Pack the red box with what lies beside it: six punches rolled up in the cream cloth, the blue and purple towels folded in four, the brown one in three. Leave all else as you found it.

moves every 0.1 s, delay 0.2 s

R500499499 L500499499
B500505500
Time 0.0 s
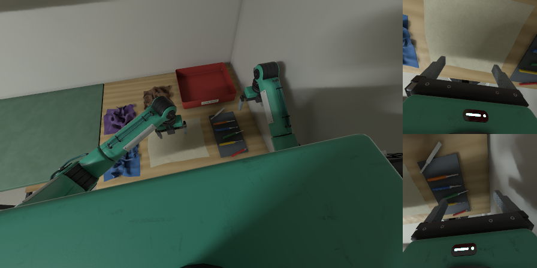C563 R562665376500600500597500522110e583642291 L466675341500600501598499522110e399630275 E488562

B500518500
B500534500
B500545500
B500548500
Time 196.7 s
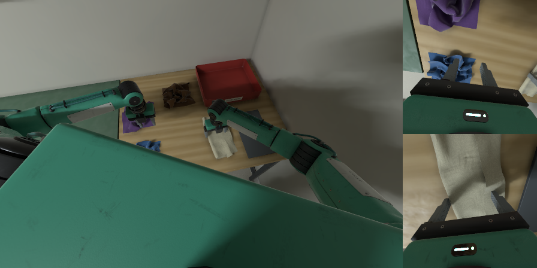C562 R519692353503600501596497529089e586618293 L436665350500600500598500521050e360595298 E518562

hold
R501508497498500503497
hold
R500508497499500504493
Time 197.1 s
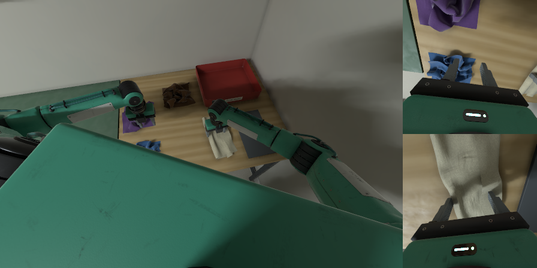C562 R519692353503600501596497529080e586618293 L436665350500600500598500521050e360595298 E518562

R501508497
R501508497499500503497
hold
R500508497499500503493
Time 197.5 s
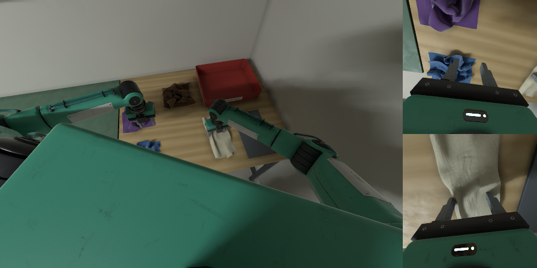C562 R519692353502600501596497529071e586618292 L436665350500600500598500521050e360594298 E518562

hold
R501509496
hold
hold
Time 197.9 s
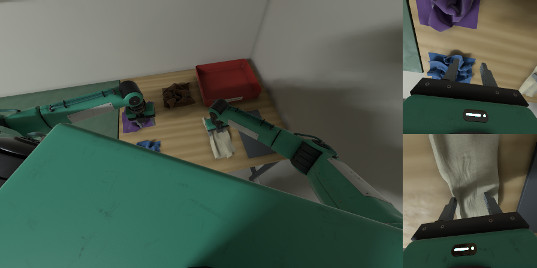C562 R519692353502600501596498529064e586618292 L436665350500600500598500521050e360594298 E518562

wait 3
R501504496
R501498496
R501491495499501502500
R502484494499502502503
R503480492500503501500e511494501
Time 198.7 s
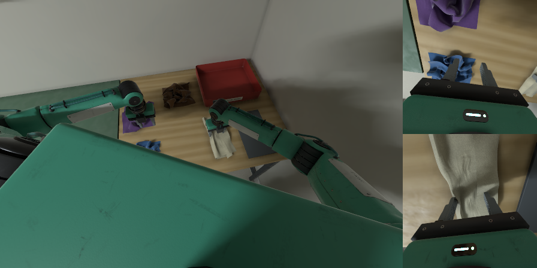C562 R520692352502600501596498529064e587618292 L436665350500600500598500521050e360594298 E518562

R504479490500502501506
R505480487500502500500
R506483485500502500504
R507486483500502500500
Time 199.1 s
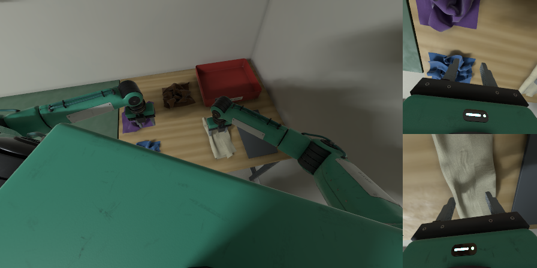C562 R520684349500600500596500526071e592616291 L436664350500600500598500521050e360594298 E518562

R508488481500502500503
R508491481500502500500
R507493482500502500500
R506495485
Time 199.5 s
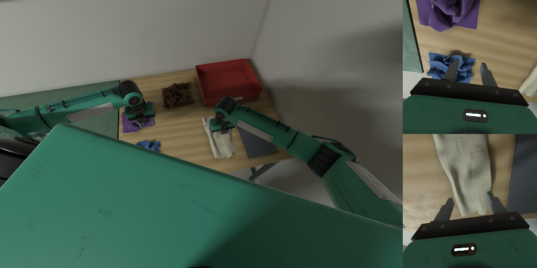C562 R523678343500600500597500524078e599616288 L436665350500600500598500521050e360594298 E518562

R505496488499501500500
R504498493
R501499497500500500503
hold
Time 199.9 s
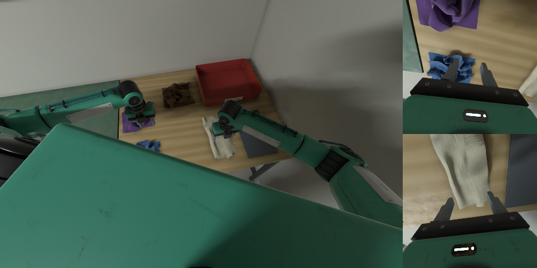C562 R526676337500600500598500521078e603616285 L436665350500600500598500521050e360594298 E518562

hold
hold
hold
R500500503500500500506
R498501509500500500517
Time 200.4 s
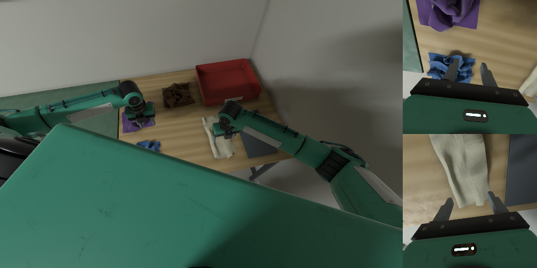C562 R526676336500600500598500521081e603616285 L436665350500600500598500521050e360594298 E518562

R497503514
R497504517500500500512
R497506518
R496508519
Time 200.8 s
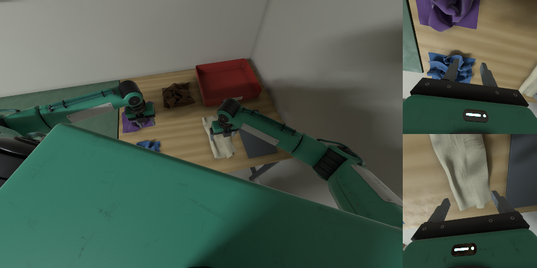C562 R525677340500600500598500521098e601616287 L436665350500600500598500521050e360594298 E518562

R496511518501499501500
R496513516
R498515512
R499516508e488500505
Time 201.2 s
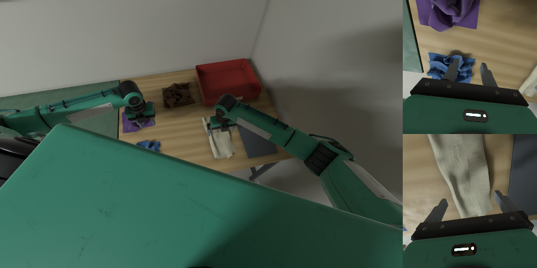C562 R523680348500600500598500522110e595616290 L436665350500600500598500521050e360594298 E518562

R500514504
R500511501500499500500
R500507499
hold
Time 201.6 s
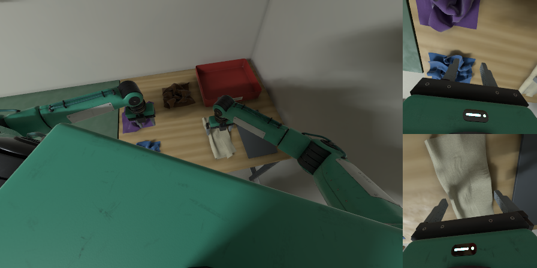C562 R522687352500600500598500522110e591616291 L436665350500600500598500521050e360594298 E518562

hold
hold
R501500499
R501502499
R500503499
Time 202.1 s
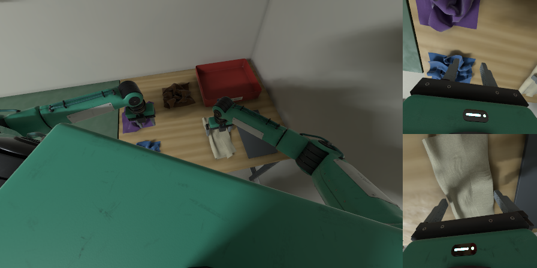C562 R522689352500600500597500523110e590617291 L436665350500600500598500521050e360594298 E518562

R500504499
R500504499
R501504499
R501504499
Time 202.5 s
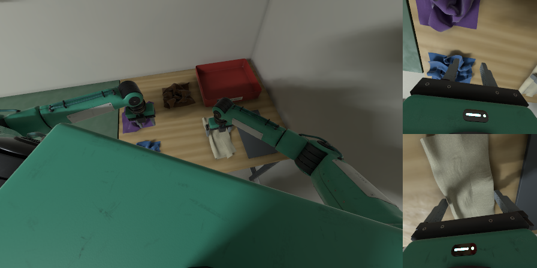C562 R522691352500600500597500523110e590618291 L436665350500600500598500521050e360594298 E518562

R501504499
R500505498
R500504498
R500503499
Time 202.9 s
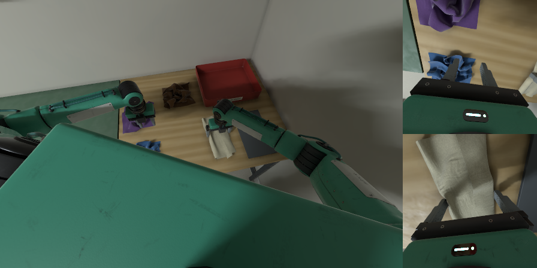C562 R522693353500600500597500523110e589618290 L436665350500600500598500521050e360594298 E518562

hold
R501500499
hold
hold
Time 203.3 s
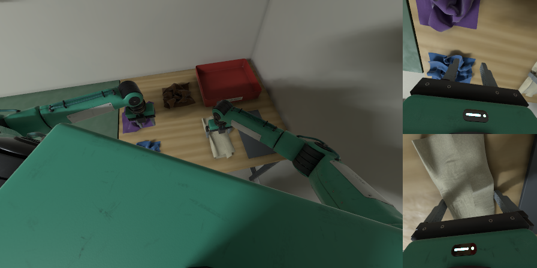C562 R522695353500600500597500523110e588619290 L436665350500600500598500521050e360594298 E518562

hold
R500499499500500500493
R500500499
R499500499501500500493
R499500499501500500493
R500500498500500500494
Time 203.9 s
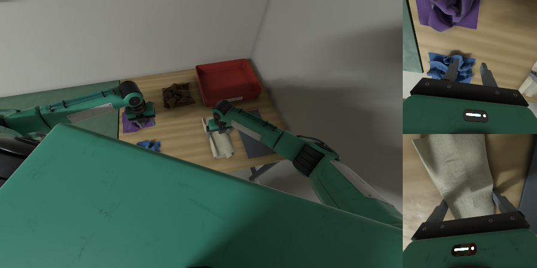C562 R522695353500600499597501523103e588619290 L436665350500600500598500521050e360594298 E518562

hold
R501499499
R501499499500500499493
hold
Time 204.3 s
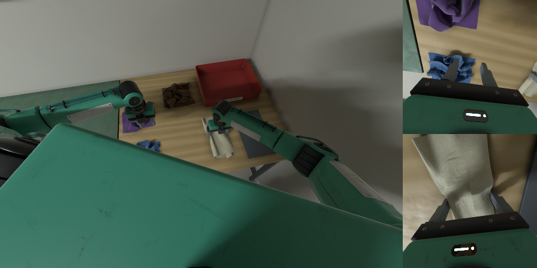C562 R522695352499600500597501523093e588619290 L436665350500600500598500521050e360594298 E518562

R500499499500500500497
hold
hold
R500499499501500500495
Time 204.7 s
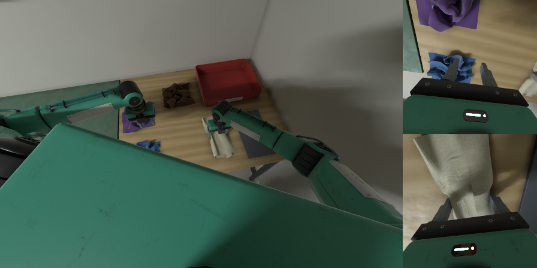C562 R521695352500600500597500523084e588619290 L436665350500600500598500521050e360594298 E518562

hold
R500499499500500500495
R499498499
R499497499500500500494
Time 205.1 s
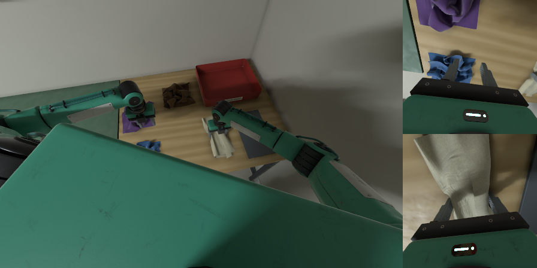C562 R521695352500600500597500523079e588619290 L436665350500600500598500521050e360594298 E518562

R499495499
R502496498500500499493
R500496499
R500497499500500500493
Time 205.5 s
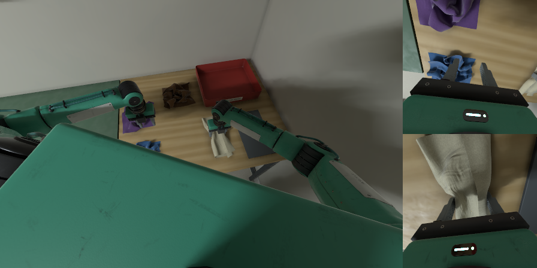C562 R521694352499600500597501523069e588619290 L436665350500600500598500521050e360594298 E518562

R500497499
R501499498
R500499498500500500493
hold
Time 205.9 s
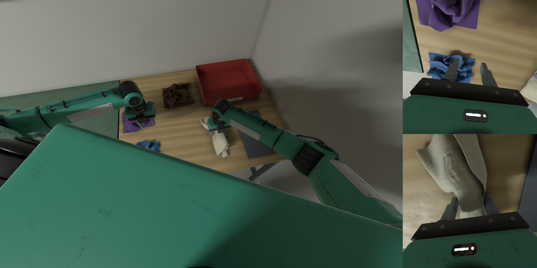C562 R521693352500600500597500523057e588618291 L436665350500600500598500521050e360594298 E518562

R500499499500500500497
hold
R500500499
R500500499501500500494
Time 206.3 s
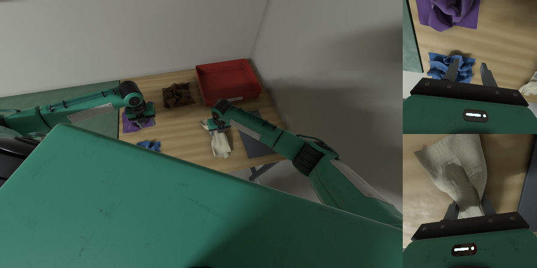C562 R521692352500600500597500523047e588618291 L436665350500600500598500521050e360594298 E518562

hold
hold
hold
hold
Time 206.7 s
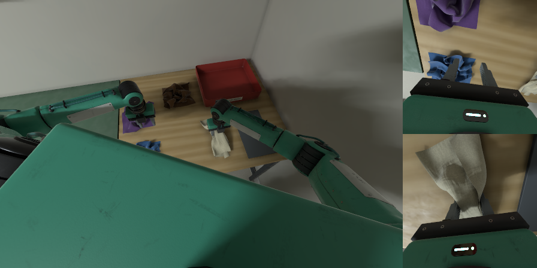C562 R520692352500600500597500523042e588618291 L436665350500600500598500521050e360594298 E518562

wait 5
R501499498500500500505
R500498498500500500516
R499497499
R498497499500500500512
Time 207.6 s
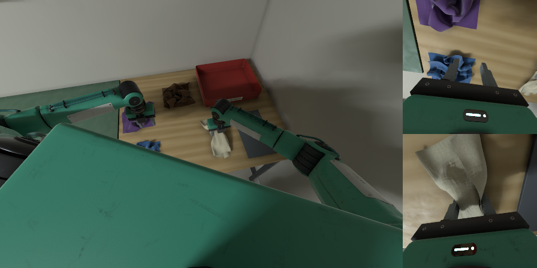C562 R521692352500600500597500523056e588618291 L436665350500600500598500521050e360594298 E518562

R498497498
R498499498
R499500499
R500501499
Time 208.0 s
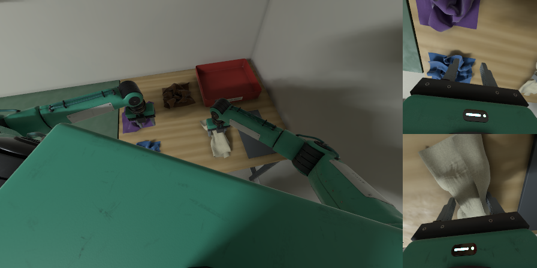C562 R520691352500600500597500523070e588618291 L436665350500600500598500521050e360594298 E518562

hold
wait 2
R501500499
R501502499
R500504499
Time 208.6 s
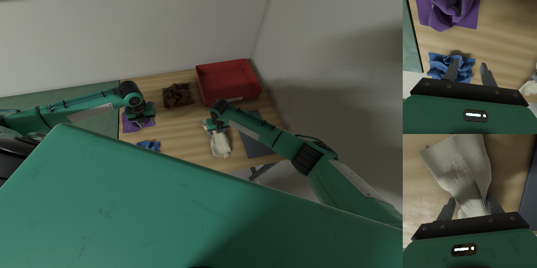C562 R519692352500600500597500523070e587618291 L436665350500600500598500521050e360594298 E518562

R500504499
R501503499
R501503499
R500503498
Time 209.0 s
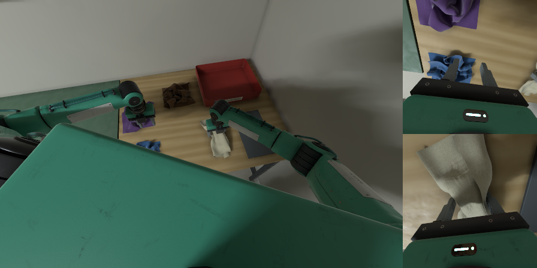C562 R519693352500600500597500523070e587619291 L436665350500600500598500521050e360594298 E518562

R500502498
R500499499
hold
hold
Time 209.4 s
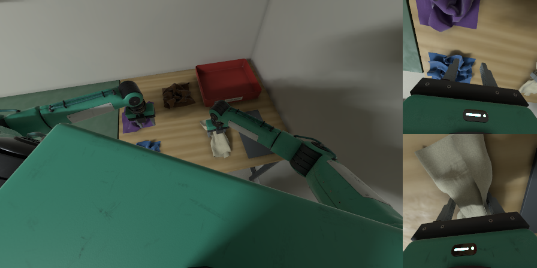C562 R519694352501600500597499523070e586619291 L436665350500600500598500521050e360594298 E518562

hold
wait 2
R500500498500501501494
hold
R501501498500500501491
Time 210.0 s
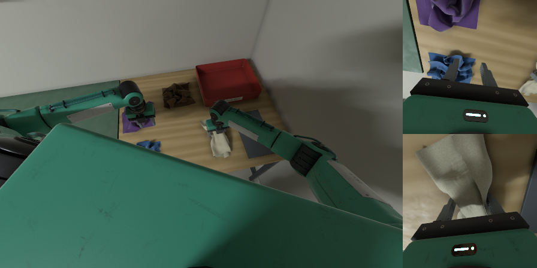C562 R519694352500600500597500523070e586619291 L436665350500600500598500521050e360594298 E518562

hold
hold
R500500499500500500494
hold
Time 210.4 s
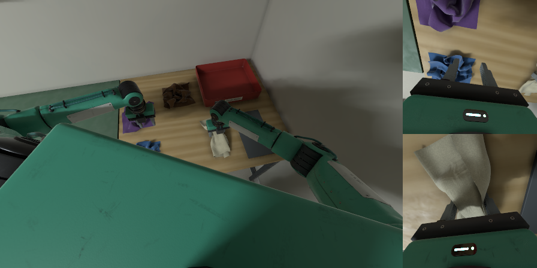C562 R519694352500600500597500523058e587619290 L436665350500600500598500521050e360594298 E518562

R501501499
R501501499500500501493
hold
hold
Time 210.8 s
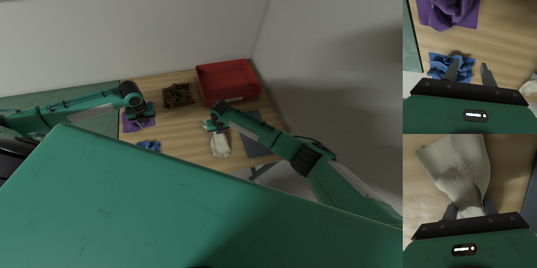C562 R519694352500600500597500523052e587619290 L436665350500600500598500521050e360594298 E518562

R501501499500500500492
hold
R502501499500500500492
hold
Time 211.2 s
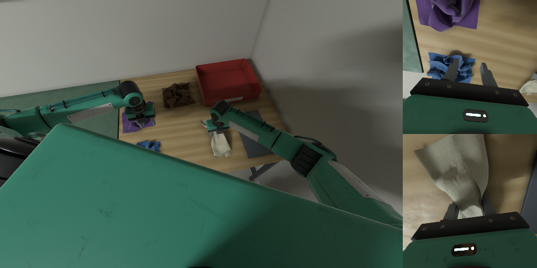C562 R519694352500600500597500523048e587619290 L436665350500600500598500521050e360594298 E518562

hold
hold
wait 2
R498501498
R495501498
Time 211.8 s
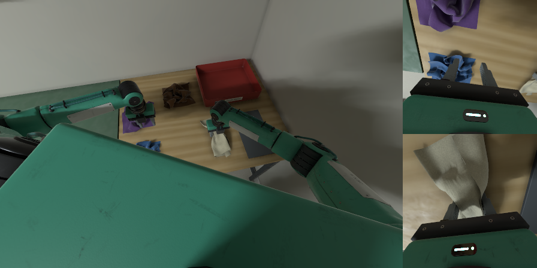C562 R520694352500600500597500523048e587619290 L436665350500600500598500521050e360594298 E518562

R491501497
R489500496
R486500495
R485500495500501501500
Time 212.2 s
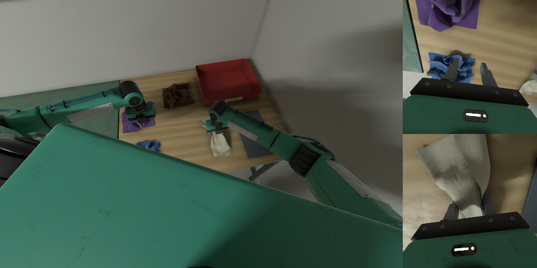C562 R518694352500600500597500522048e585620291 L436665350500600500598500521050e360594298 E518562

R484500495
R484500496
R483500496
R484500495
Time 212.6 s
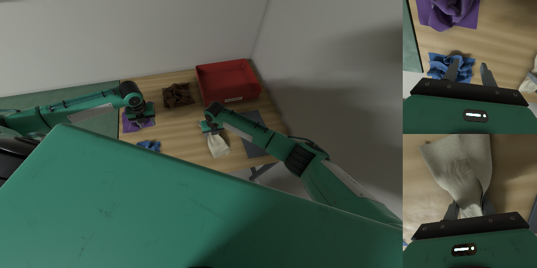C562 R512694350500600500598500521048e582620291 L436665350500600500598500521050e360594298 E518562

R484500495
R485500495
R487500496
R488499496
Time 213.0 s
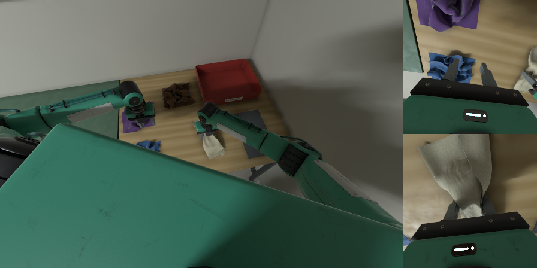C562 R505694349500600500598500522048e577621291 L436665350500600500598500521050e360594298 E518562

R489499497500501500500
R492500497
R495500498
hold
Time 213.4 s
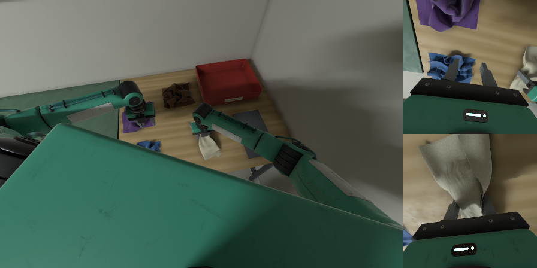C562 R500694348500600500598500521048e573622292 L436665350500600500598500521050e360594298 E518562

hold
hold
R500499498500500501510
R500499498500500501505
